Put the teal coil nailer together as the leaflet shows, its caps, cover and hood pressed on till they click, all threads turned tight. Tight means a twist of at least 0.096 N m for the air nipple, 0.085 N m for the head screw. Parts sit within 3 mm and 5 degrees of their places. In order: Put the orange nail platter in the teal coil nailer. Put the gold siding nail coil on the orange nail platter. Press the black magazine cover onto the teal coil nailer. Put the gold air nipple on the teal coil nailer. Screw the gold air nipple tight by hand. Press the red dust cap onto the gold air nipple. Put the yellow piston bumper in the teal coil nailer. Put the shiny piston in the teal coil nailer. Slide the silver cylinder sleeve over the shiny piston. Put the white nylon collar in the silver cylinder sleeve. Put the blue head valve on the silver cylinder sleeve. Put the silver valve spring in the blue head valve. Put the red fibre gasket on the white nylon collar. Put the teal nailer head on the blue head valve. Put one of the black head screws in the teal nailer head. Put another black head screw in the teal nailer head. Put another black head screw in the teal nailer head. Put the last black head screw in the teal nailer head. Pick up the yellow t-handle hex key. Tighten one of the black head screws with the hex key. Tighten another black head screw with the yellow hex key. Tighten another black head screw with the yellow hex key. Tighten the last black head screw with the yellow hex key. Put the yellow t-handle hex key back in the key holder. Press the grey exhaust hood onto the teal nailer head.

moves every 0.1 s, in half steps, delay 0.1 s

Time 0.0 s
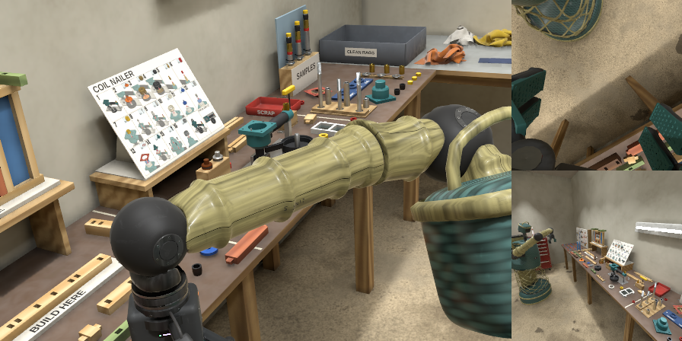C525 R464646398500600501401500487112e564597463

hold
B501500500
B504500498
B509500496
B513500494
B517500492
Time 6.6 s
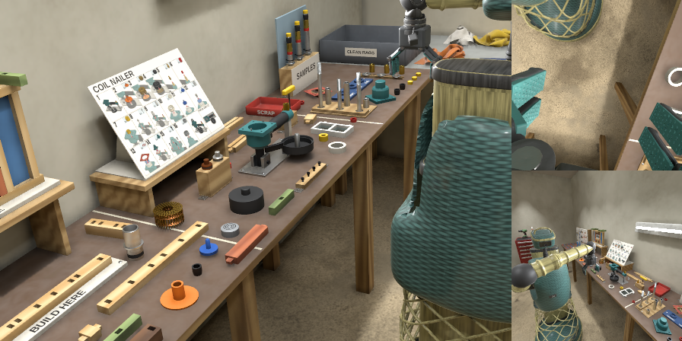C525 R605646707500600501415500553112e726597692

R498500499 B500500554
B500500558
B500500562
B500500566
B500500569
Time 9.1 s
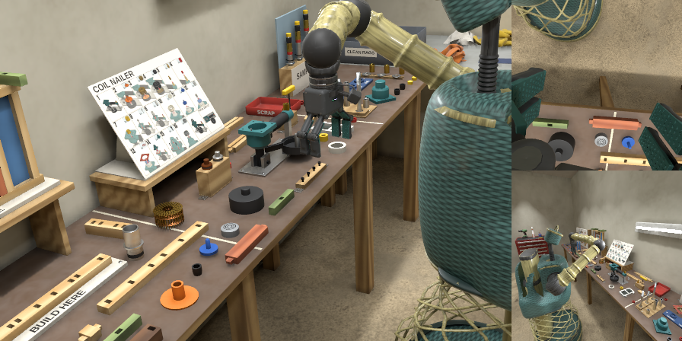C525 R529646583500600501436500423112e560597701

R499500502 B500499570
B500499566
B500499562
B500499558
B500499554
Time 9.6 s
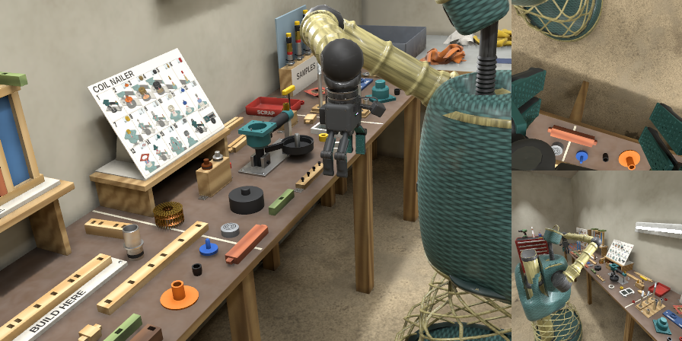C525 R536646557499600500457500409112e537597678

R502498501 B500499549
B500499544
B501499540
B501499535
B500499531
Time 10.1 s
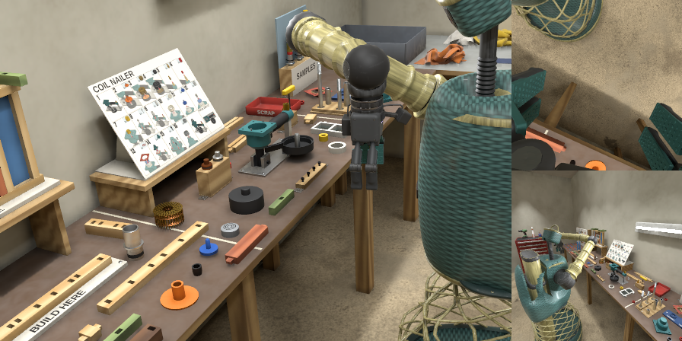C525 R546646540499600500473500404112e525597660

R500500500 B500499525
B500499519
B500499514
R499500502 B500499509
hold
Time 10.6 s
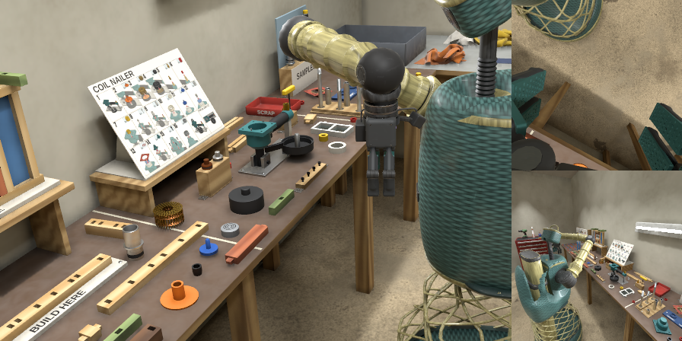C525 R551646533499600500481500402112e521597649

hold
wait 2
B500500500
R500494500
R500486500e500486500
R500476500e500474500
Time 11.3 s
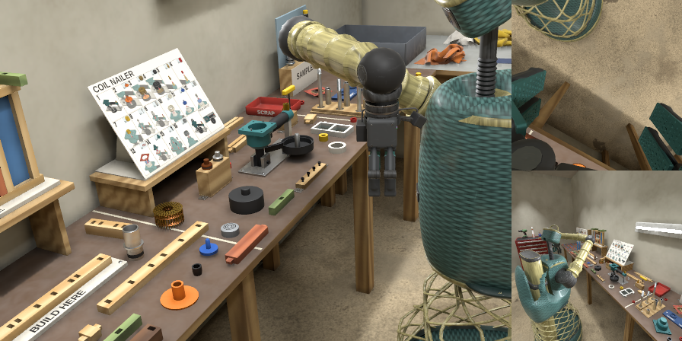C525 R551645533499600500481500402112e521597649

R500468500e500466500
R500462500e500462500
R500452500e500456500
R501446498e503452499
R501452498e503456499
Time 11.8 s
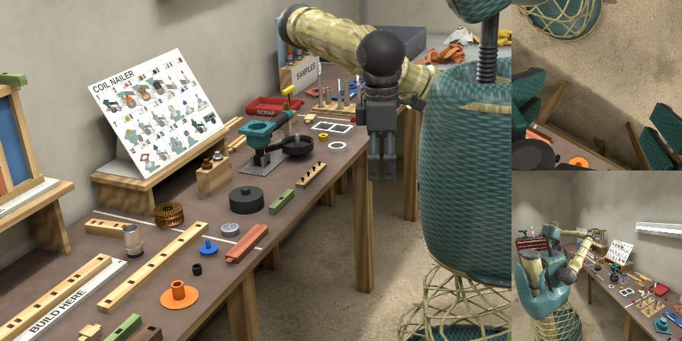C525 R551636533499600500481500402112e521588649

R500460500e500462500
R500462500e500462500
R500462500e500462500
R502462501e500462500
R500462500e499462502
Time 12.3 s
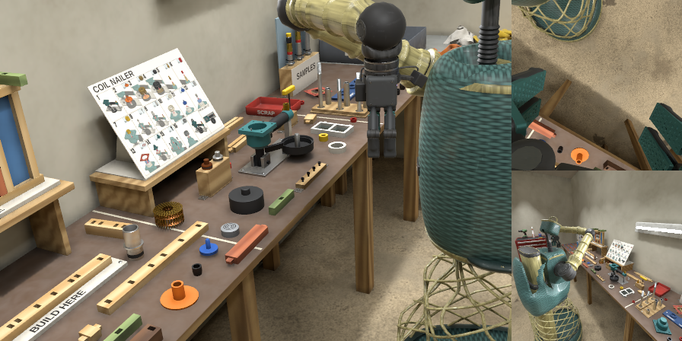C525 R551624533499600500481500402112e521577649

R500464500e498462499
R500460500e500460500
R500458500e500458500
R500458500e500458500
R500460500e500460500
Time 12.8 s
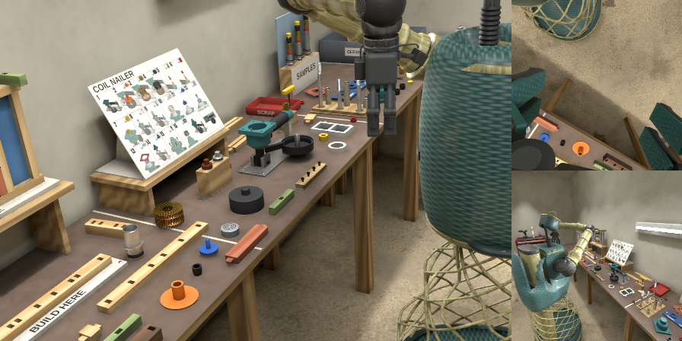C525 R551613533499600500481500402112e521566649

R500462500e500460500
R500460500e500460500
R500460500e500460500
R500460500e500460500
R500458500e500458500
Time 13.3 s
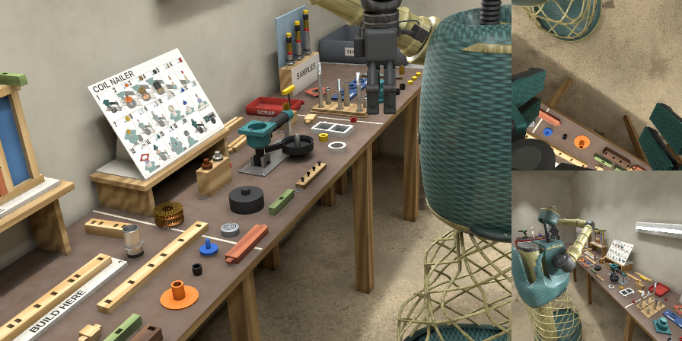C525 R551602533499600500481500402112e521555649

R501460498e500458500
R501460498e500460500
R500462500e500462500
R500462500e500462500
R502462501e500462500
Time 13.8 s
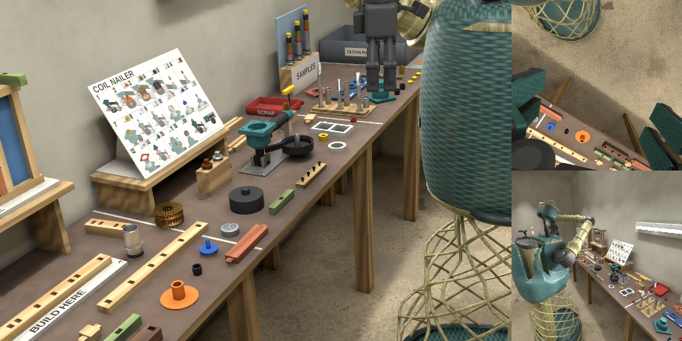C525 R551592533499600500481500402112e521544649

R502464501e498462499
R500470500e496464499
R498480499e497474501
hold
hold
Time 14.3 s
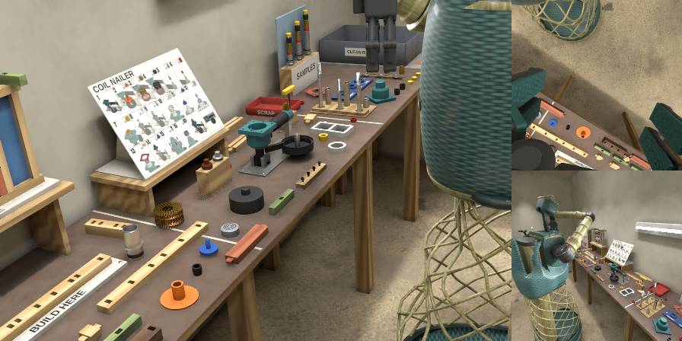C525 R551583533499600500481500402112e520535649

hold
hold
hold
R477508502500502500500
R449520504500506500500
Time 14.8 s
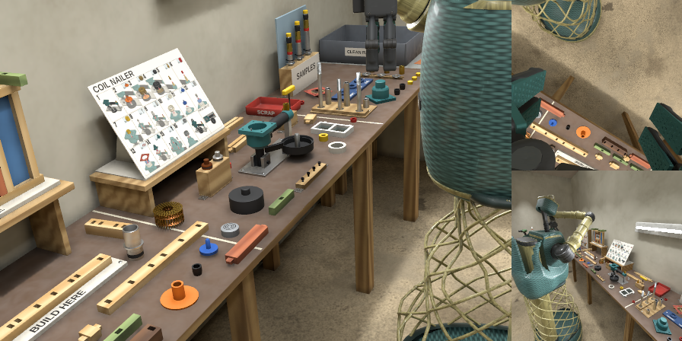C525 R550583533499600500481500402112e520535649

R426542506500514500500
R417562505500524500500
R415570506500534500500
R415570506500544500460
R412572506500550500460
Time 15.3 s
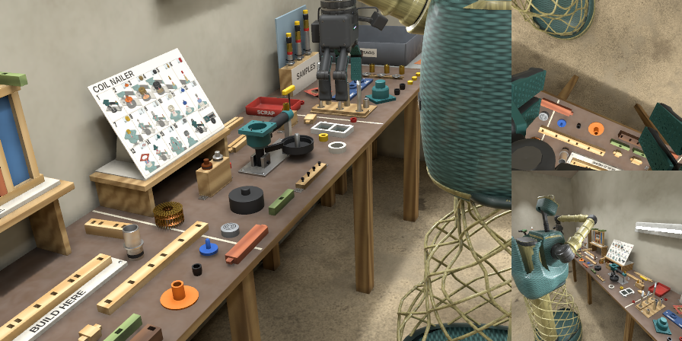C525 R530598535500600500461500408112e516541653

R412572506499550502460
R412572506501550503460
R413572507501552503479
R413572505499552502500
R412570506499550502500
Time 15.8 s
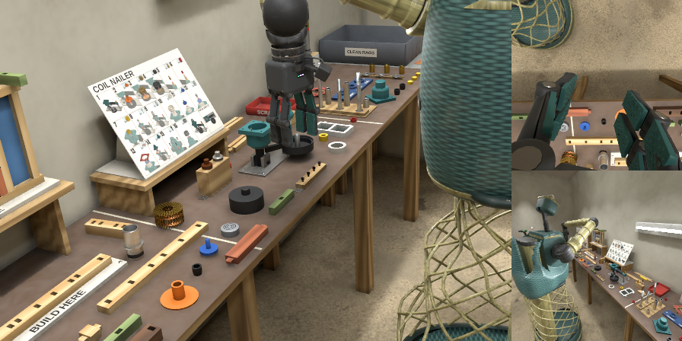C525 R506617537500600501423500436058e513548656

R412572506500550500500
R413572505500552500500
R413572505501552503500
R412572506501552503500
R412570506499550502500
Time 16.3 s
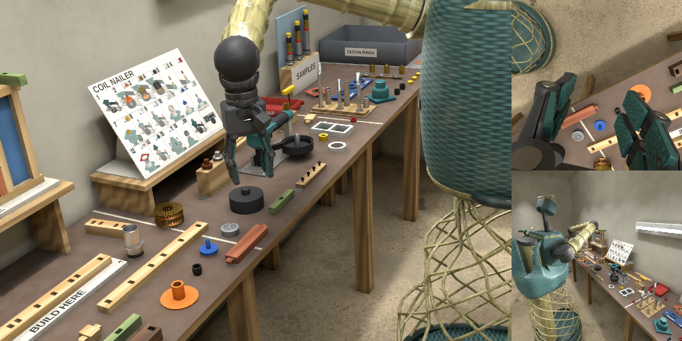C525 R482637538500600501402501478058e509557653

R413570505499550502500
R413572505499552502500
R413572505499552502500
R413572505501550503500
R412572506501550503500
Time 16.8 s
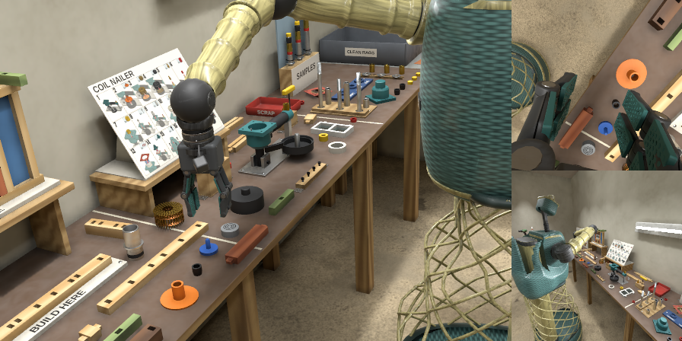C525 R461654540501600500402501520058e506569648

R413572505499550502500
R416574504499546502500
R426580503501536503500
R438584502501526503500
R461576501499516502500
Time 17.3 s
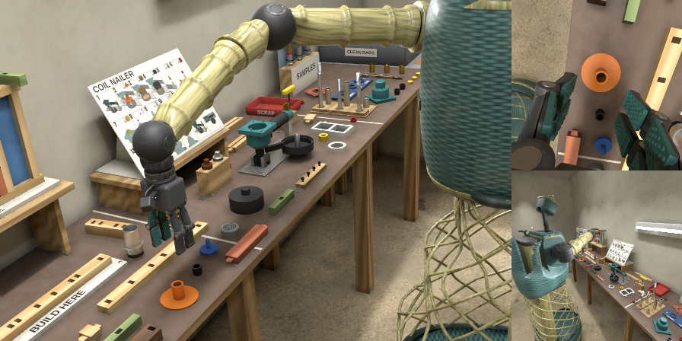C525 R438674542501600501419501558058e503586638

R481560499
R494532498
hold
R500498500501500503500
hold
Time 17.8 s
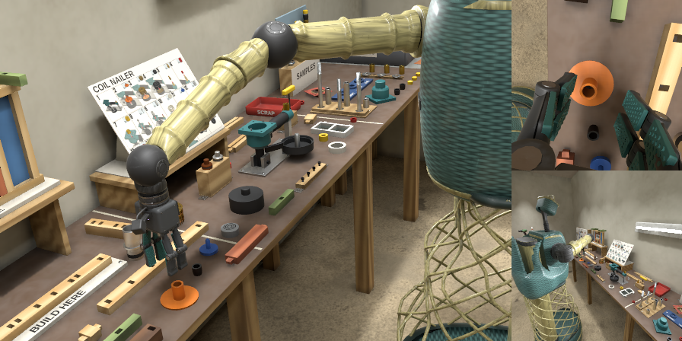C525 R433687542500600500423500564058e503596633

R503504499500500500480
R512520501
R518540502
R518556502
R514562500
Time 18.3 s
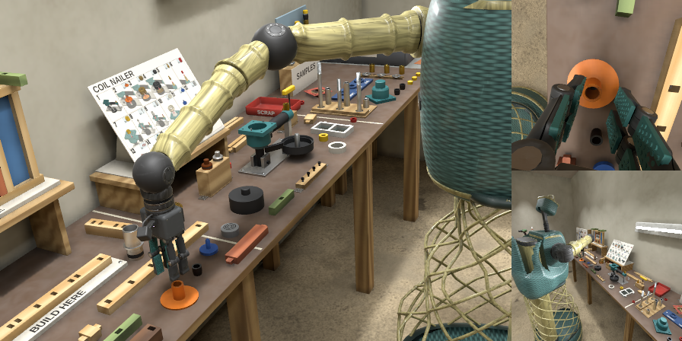C525 R435693542500600500423500564038e503597634

R508556498
R503542499499502502500
R500524500
R500510500500500500500
R500502500
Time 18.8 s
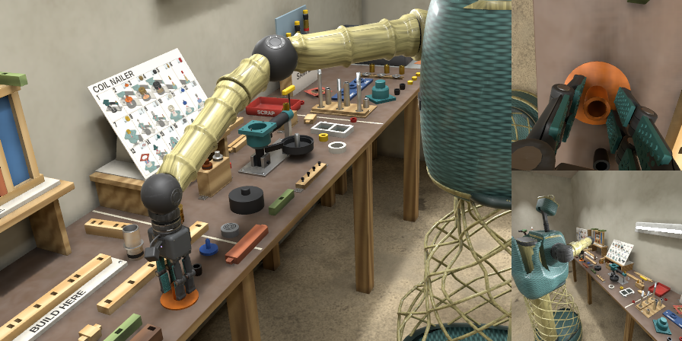C525 R437704542500600500424500565038e503604634

hold
hold
hold
R500498500500500500481
hold
R500500500
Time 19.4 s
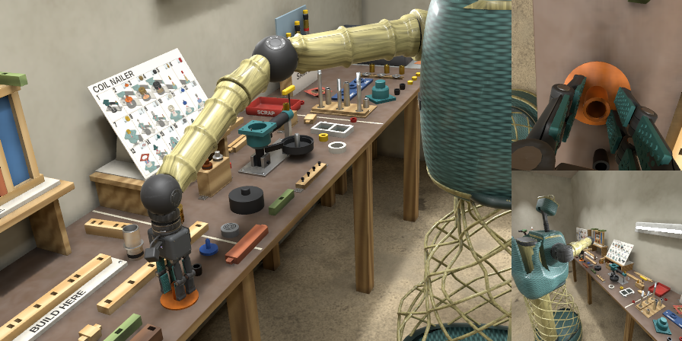C525 R437705542500600500423500564037e503605633

hold
R500496500
R500472500
R502442501e501452510
R508416510500496500500
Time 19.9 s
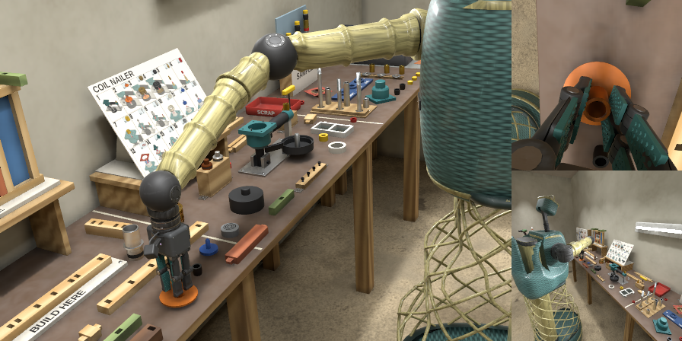C525 R436701542500600500423500564025e503603634

R515408524500492500500
R528428552500490500500
R542458581501490498500
R551480596499486497500
R552488599499484497500
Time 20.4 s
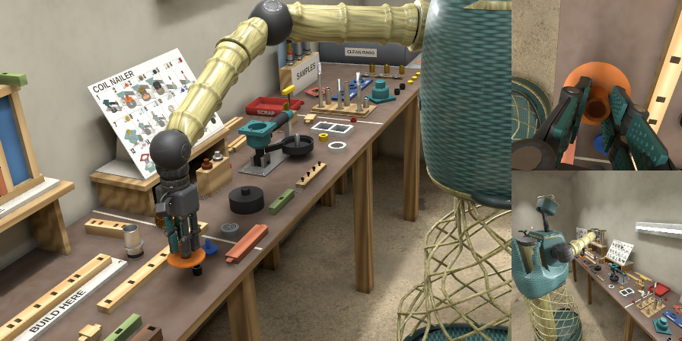C525 R444683555499600500419499558024e502585649

R554492599499482497500
R554492599501482498500
R554494599501482498500
R554492599501482498500
R554494599501484498500
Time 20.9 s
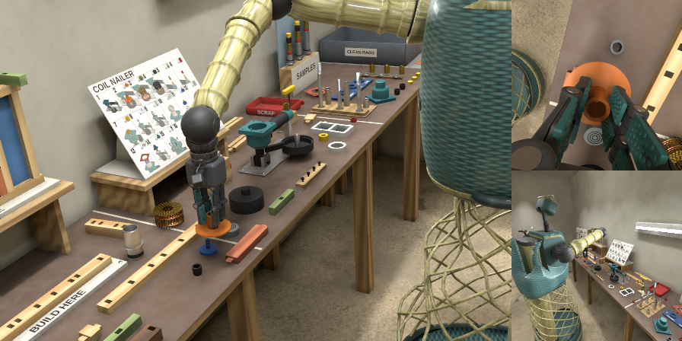C525 R458681581499600500410499544024e505575678

R554494599501484498500
R553494600501482498500
R553494600501482498500
R552492599501482498500
R553494598502482497500
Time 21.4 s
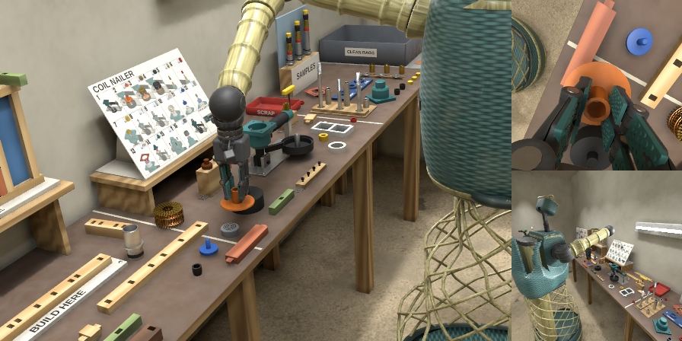C525 R472679608498600500404499529024e513568704

R554494599501482498500
R554494599501482498500
R554494599501482498500
R553492598501482498500
R554492599501482498500
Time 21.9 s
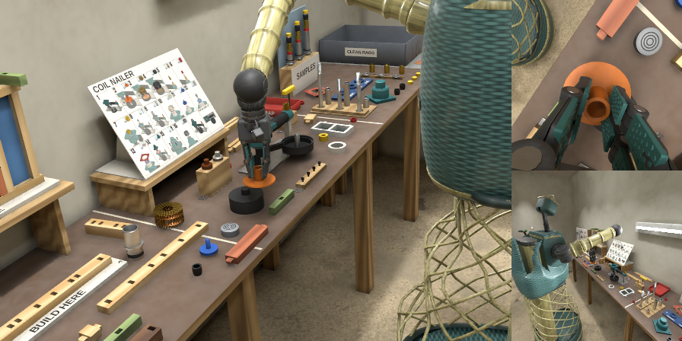C525 R487677634499600500401499513024e528564729

R554494599501482498500
R553494598501484498500
R553494598501484498500
R553492598501482498500
R554492599501482498500
